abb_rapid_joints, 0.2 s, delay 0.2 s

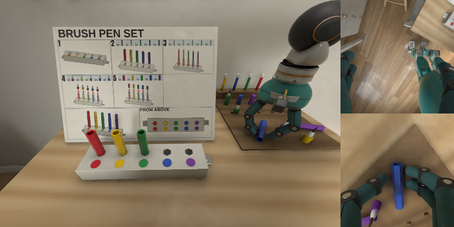R joints 24 80 -36 121 72 -81 16, 310 -373 33, -4 -2 -100, 88 47 -5, 26, tips 0 -22 146, 12 20 147, -12 21 146. L joints 6 129 22 107 -47 94 -60, 314 358 418, 0 -1 -100, 1 -100 1, 126, tips 0 75 145, 12 -74 147, -12 -74 147. Torso joints 486. Base. Head -24 37. Camera 188 -36 277, 73 -33 -60, -41 -91 0
T_ROB_R: MoveAbsJ [23.8,79.5,-35.9,120.8,71.6,-80.6,16.4], vmax, fine, tool0;
T_ROB_R: g_MoveTo 25.9;
T_ROB_R: Set_thumb [0.0,-22.5,145.9];
T_ROB_R: Set_index [11.5,20.4,146.5];
T_ROB_R: Set_middle [-11.5,20.7,146.4];
T_ROB_L: MoveAbsJ [5.9,129.2,22.4,107.4,-46.6,93.7,-60.4], vmax, fine, tool0;
T_ROB_L: g_MoveTo 126.1;
T_ROB_L: Set_thumb [0.0,75.1,145.5];
T_ROB_L: Set_index [11.5,-74.1,146.5];
T_ROB_L: Set_middle [-11.5,-74.1,146.5];
Set_torso [485.8];
Set_base [0.0,0.0,0.0];
Set_head [-24.0,36.6];

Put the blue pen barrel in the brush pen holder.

T_ROB_R: MoveAbsJ [23.2,78.7,-36.7,119.9,70.2,-79.8,16.1], vmax, fine, tool0;
T_ROB_R: g_MoveTo 26.4;
T_ROB_R: Set_thumb [0.0,-21.7,145.9];
T_ROB_R: Set_index [11.5,20.7,146.5];
T_ROB_R: Set_middle [-11.5,20.8,146.4];
Set_base [-0.1,-0.2,0.0];
